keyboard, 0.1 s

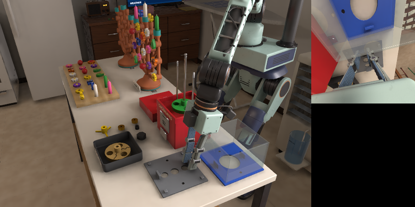R 90 548 590, -19 98 -10, 41 -1 -91, 23. Base. Camera 578, -1 51 86, 100 3 0

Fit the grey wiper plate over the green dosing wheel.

> r4 x12
